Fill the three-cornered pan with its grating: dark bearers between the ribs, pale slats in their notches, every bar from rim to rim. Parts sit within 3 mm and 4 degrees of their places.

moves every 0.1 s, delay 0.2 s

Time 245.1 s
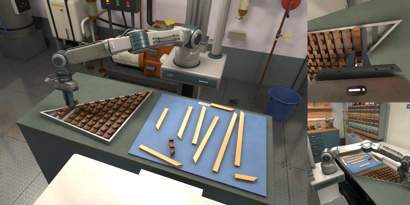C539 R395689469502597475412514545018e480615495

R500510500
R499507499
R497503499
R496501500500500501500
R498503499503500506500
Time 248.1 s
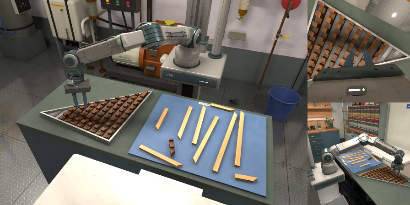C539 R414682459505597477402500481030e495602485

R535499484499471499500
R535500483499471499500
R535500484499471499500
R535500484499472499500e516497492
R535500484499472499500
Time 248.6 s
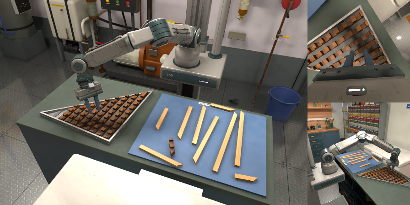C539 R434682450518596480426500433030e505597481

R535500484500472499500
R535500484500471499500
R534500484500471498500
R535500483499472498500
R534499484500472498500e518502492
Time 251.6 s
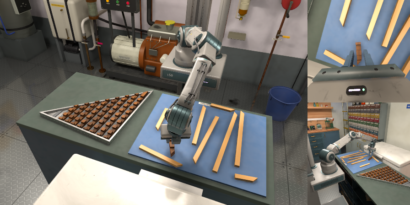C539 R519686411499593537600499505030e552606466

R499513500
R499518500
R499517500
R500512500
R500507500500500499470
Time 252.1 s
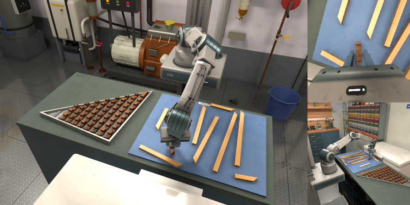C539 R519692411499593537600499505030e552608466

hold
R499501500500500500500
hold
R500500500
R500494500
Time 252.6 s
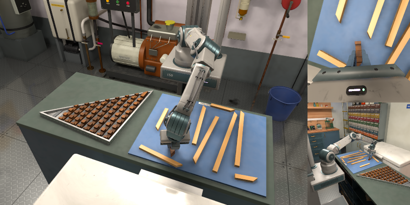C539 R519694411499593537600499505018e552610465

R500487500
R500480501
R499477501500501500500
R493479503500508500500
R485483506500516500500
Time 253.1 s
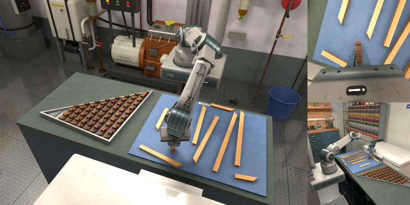C539 R519687411499593537600499504018e552606466

R475489510500525501500
R468494513500531501500e479497502
R460497516500534501500
R456499518501534501500
R454499518501534501500
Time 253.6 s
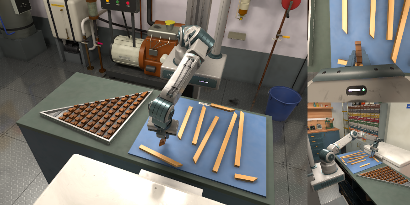C539 R508682415512593535595500468018e545603467

R454500518501534501500
R453500518500534501500
R453500519501534501500
R454500519501534501500e470501508
R454500519501534501500
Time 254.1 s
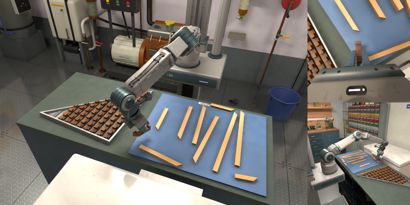C539 R485682424529593525561502420018e529602470

R454500519501534501500
R454500518501534501500
R454500518501533500500
R454500518501533500500
R454500519501534500500e471505513
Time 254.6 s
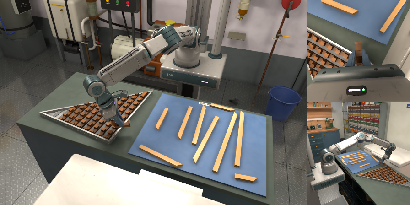C539 R462682433537593507505505400018e513602475

R454500518501534500500e473506514
R454500518501534500500e473506515
R454500518501534500500
R454500518501534500500
R454500518501534499500
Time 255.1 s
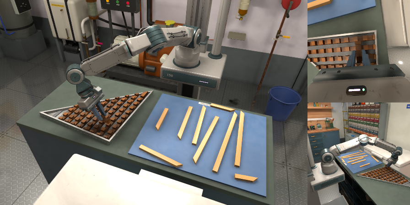C539 R437682443535592485444508417018e495605484

R454500518500534499500
R454500519500534499500
R454500518500534500500
R454500518500534500500e480510514
R454501518500534499500
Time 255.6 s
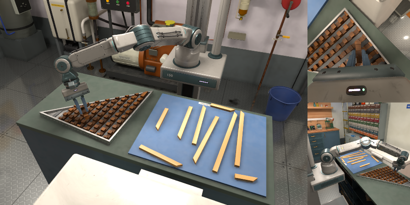C539 R416682451525592470410511457018e485608491

R455502518500534499500
R457503517500535499500
R460504515500534499500
R466506512499530500500
R473508511499524500500
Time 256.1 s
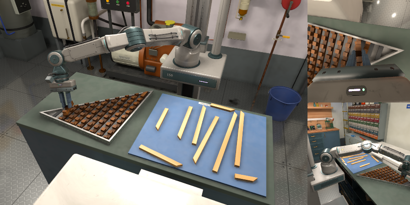C539 R393683460506592461402513515018e476613500

R481508508499516500500
R487506505500509500500
hold
R498501501
hold
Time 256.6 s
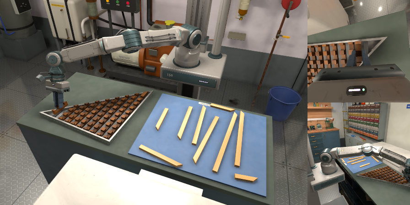C539 R382686464494591460412514545018e471617504

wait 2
R500507500
R500514500
R500517500
R500513500
R500509500
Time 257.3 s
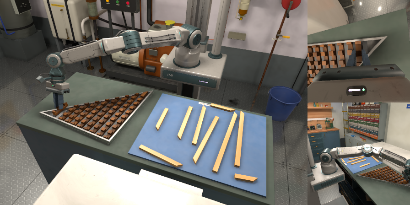C539 R382690464494592460412514545018e471620504

R499507499
R497504499
R496502499500500501500
R497504499503500506500
R500504499506500512500e521490471
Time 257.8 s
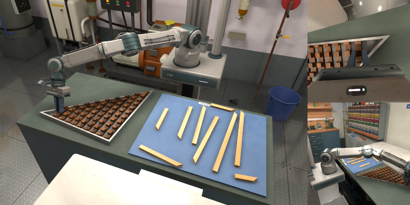C539 R382694464494591460412514545018e470622505

R500504499505500511500
hold
hold
hold
R499502499500500500512
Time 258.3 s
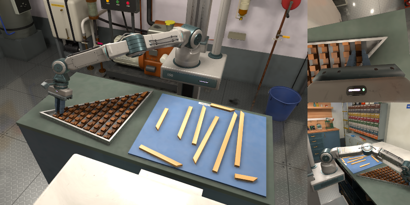C539 R382695464484592465411501545018e476619498

hold
hold
hold
R500496500
R500490500
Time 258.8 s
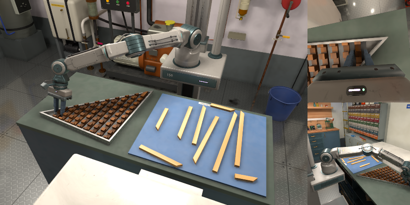C539 R381695464484592465411501545030e476620498

R500483500
R501477500
R505477499500498500500
R512480498500493500500
R522486496500486500500
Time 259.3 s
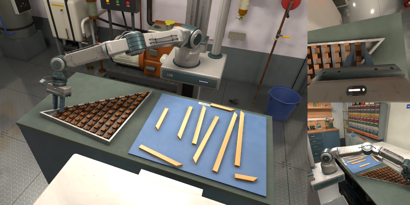C539 R381690464484592465411501545030e476617498

R532491494500481500500
R542495491500478500500
R548498490500477500500e526477484
R552499489500476500500e528478484
R553500490500477499500e528479486
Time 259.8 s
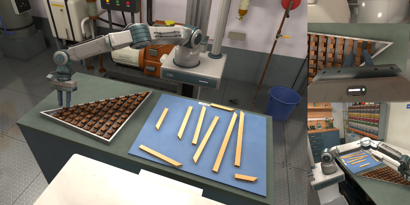C539 R393683461492592462403501522030e483606494

R554500490500477499500e527480488
R553500490500477500500
R553500489500476500500
R553500489500476499500
R553500489500477499500
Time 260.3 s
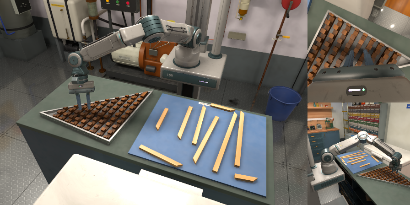C539 R420683456507592461402500482030e497595487

R553500489500477499500e528486492
R553499489500477500500e529487492
R553500489500477500500e528489493
R553500489500477500500
R553500490501477499500
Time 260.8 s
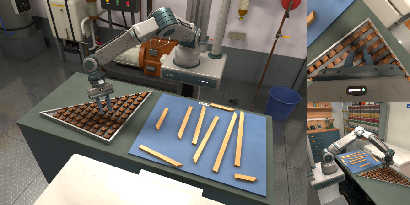C539 R449683450523592468419500441030e513585483

R553500489501477499500
R553500489500477499500
R553500489500477500500e529492496
R553500489500477500500e530493496
R553500489500476500500e529494497
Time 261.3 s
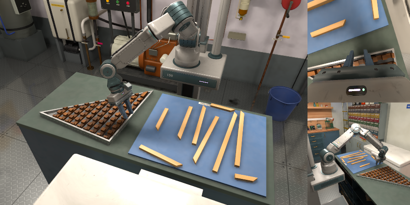C539 R476683444534592479448500414030e527580482

R553500489500477499500e527494499
R553500489500477499500e527496499
R553500489500477499500e528496499
R553500489500477499500e528497500
R553500489500477500500e528498500
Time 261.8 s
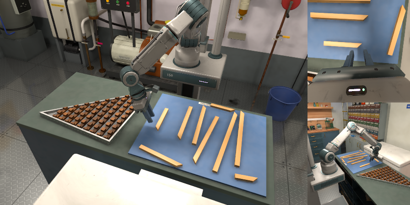C539 R500683440539592493482500402030e539578481

R553500489500477500500e527500500
R553499489500477500500e527500500
R553500489500477499500e526502500
R553500489500477499500e526504500
R553500489500477500500e526506499
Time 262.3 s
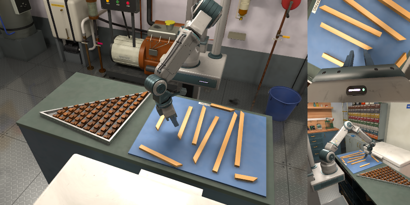C539 R527683434539592509522500403030e553577481

R553500489500477500500e526507499
R553500489500477500500e525509498
R553502489500477499500e525511498
R551503489500477499500
R549505490500477500500
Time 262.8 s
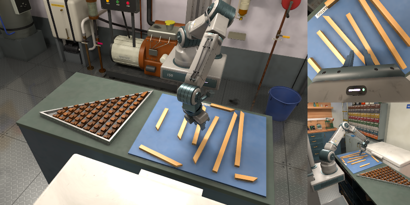C539 R553683429533591524559500419030e566580481

R542507491500479500500
R535509493500482500500
R525510495500487500500
R519510496500492500500
R511508498500496500500
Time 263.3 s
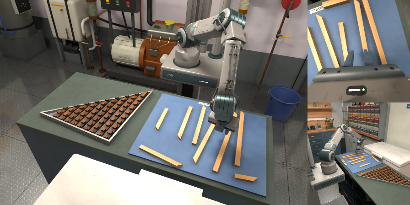C539 R576686424522591534584499446030e576587479

R504504499500498499500
hold
hold
hold
R500505500
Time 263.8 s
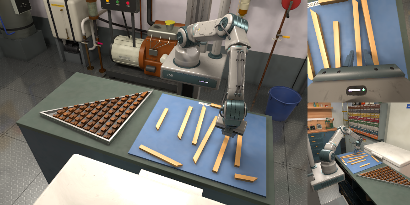C539 R581689423520591536589499454030e578591478

R500511500
R500514500
R500513500
R500509500
R500506500
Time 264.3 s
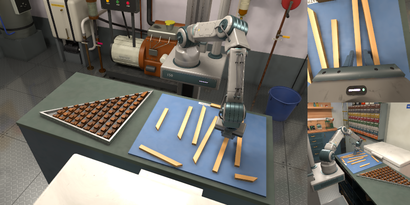C539 R581692423520591536589499454030e578593477

hold
R499501500
R500500500500500500470
R500500500
hold
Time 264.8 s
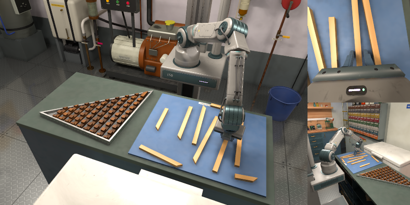C539 R581695423520591536589499454030e578594476

hold
R500499500
R500494500
R500487500
R499480500e503490506
R498477501
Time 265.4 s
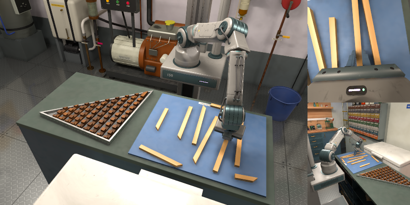C539 R582694423520591536589499454018e578594476

R491479501500497501500
R481484503500493501500
R469489504501489501500
R459493505501487501500
R450497506501486501500
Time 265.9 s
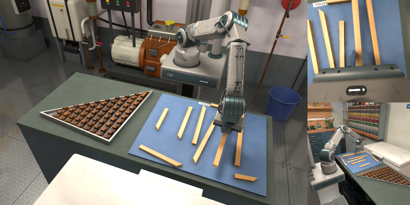C539 R577685424517591537591500459018e578589479

R444499508501485501500
R442500508500485502500e483497497
R441500508500485502500e484498498
R442499508500485502500e483498498
R441499508500485502500e481497498
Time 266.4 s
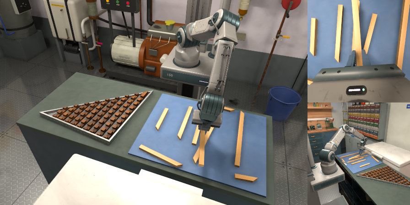C539 R548684427504591541599502486018e568586477

R441499508500486502500e480498497
R441500508500486501500e480499497
R442500508500485501500e479499498
R441500508500485502500
R442499508500485502500
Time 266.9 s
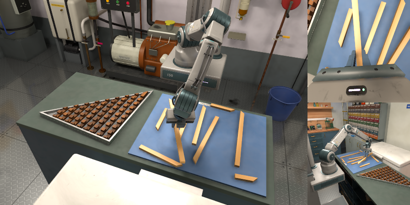C539 R521683431493591540600504509018e560585476

R441499507500485502500
R441500507499485501500
R441500508499486501500
R442499508499486501500e477501500
R442499508499485502500e477502500
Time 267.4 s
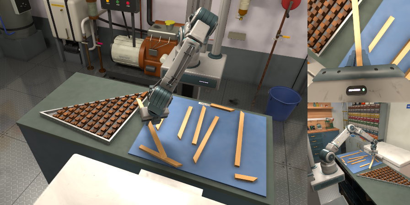C539 R489684435480591535593506536018e545585476

R442500508499485502500
R442500508499485502500
R442499508499485501500
R442499507499485501500
R441500508499486501500
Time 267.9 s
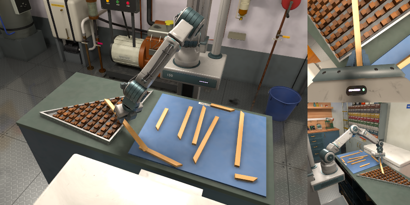C539 R463684438471591528582509557018e534585477

R441500508499486501500
R442501508499485501500
R443501508499485501500
R445502507499485501500e467510510
R449503507499486501500
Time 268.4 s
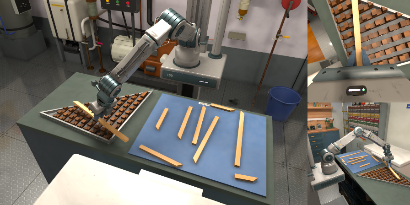C539 R430684442463591517563511577018e512589482

R458505505499487501500
R466507505499489501500
R476506503499493501500
R484505502499496500500
R493503500
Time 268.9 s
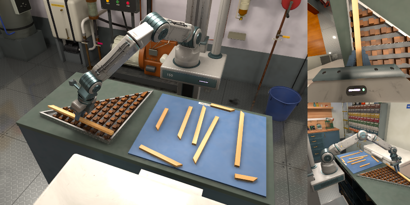C539 R410687445459591508546513588018e499594486

hold
R500499500
hold
hold
R500504500
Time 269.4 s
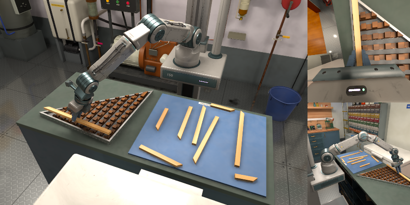C539 R408687445459591507545513589018e497595487

R500507500500500501500
R500509500
R501506500
R502503502
R502502503501500499500
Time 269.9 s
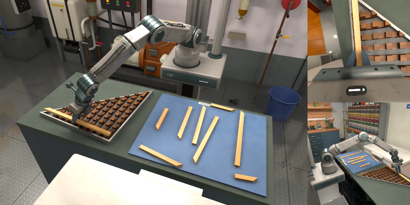C539 R408690445459591507545514588018e497596486

R500503502507500497500
R499505499512500495500
R500506498511500496500
R502504498
R503503499
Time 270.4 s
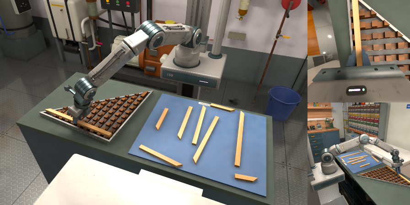C539 R408692446463591518545500589018e495604485

R502504499499500499500
hold
R499501500
hold
hold
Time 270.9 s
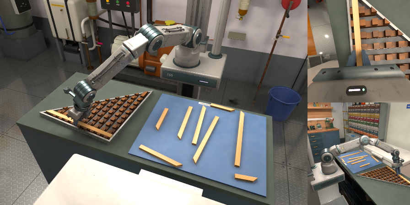C539 R409693445464592518545500589018e495605484

R500502500500500500512
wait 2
R500500500
R500497500
R500491500
R500484500
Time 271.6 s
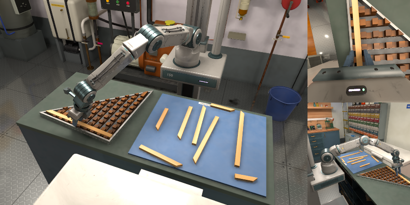C539 R409694445464592518545500589030e494605484

R500480501
R505479500500502500500
R513483499500505500500
R525487496500508500500
R536492495500510500500
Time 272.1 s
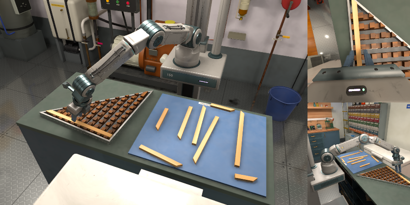C539 R410686445464592519547500589030e495601485

R546496494500512500500
R554499494500513500500e537484488
R558500493500513500500e540485488
R560499493500513500500
R559499493500513500500
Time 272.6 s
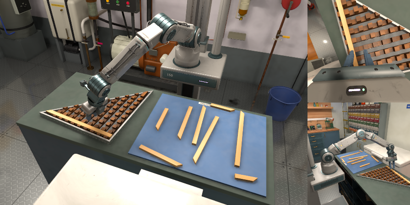C539 R434683442469592525564500577030e512591480

R559500493500513500500
R559501492501513500500
R559500493501513499500
R559500493500513499500
R559500493500512500500e533494497
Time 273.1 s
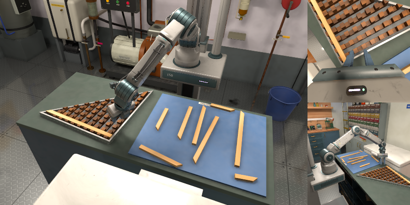C539 R464683439475591532580500561030e530586477

R559500493500512500500e533497497
R559500492500513500500e531497499
R559500493500513499500e528498500
R559500493500513499500
R559500493500513499500
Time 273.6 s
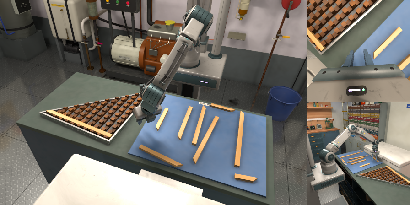C539 R491683436482591536590501544030e543583477

R559500493500513500500
R559500493500512500500
R559501493500512500500
R559500492500513499500
R559500492500513499500e525504501
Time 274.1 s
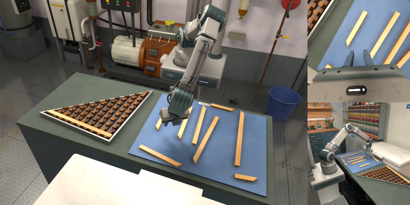C539 R520683432490591539597500523030e556582477

R559500493500513499500
R559501493500513500500
R558500493500513500500
R559500493500512499500
R560500493500512499500
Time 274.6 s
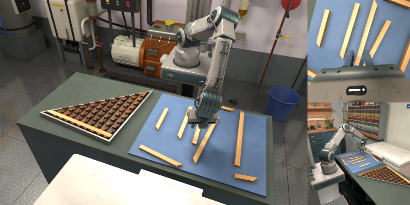C539 R550683429500591541600500500030e568584478

R559502493500513499500e522509502
R556503493500513500500
R553505493500513500500
R547507494500512499500
R539510496500510499500
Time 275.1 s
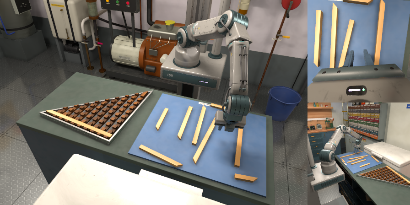C539 R579684425509591540598500479030e578588479

R530511496500507499500
R521510498500504500500
R512507498499502500500
R504503500499501500500
R500501500
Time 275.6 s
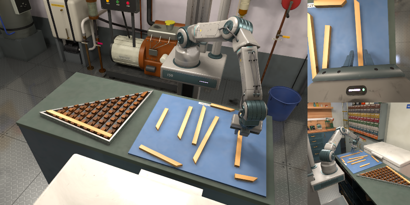C539 R596688423515591539594499466030e584594479

hold
hold
R500505500
R499511500
R499515500
